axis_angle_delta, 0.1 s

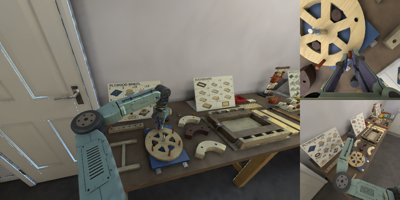R 712 -189 61, 0 0 -100, 76 65 0, 12. Base. Camera 244 -19 535, 85 -19 -49, -21 -98 0

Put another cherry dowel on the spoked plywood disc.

position: 0.0 0.0 0.0; rotation: -0.85 0.52 0.13 0.1; gripper: 2.2
base: 0.0 0.0 0.0
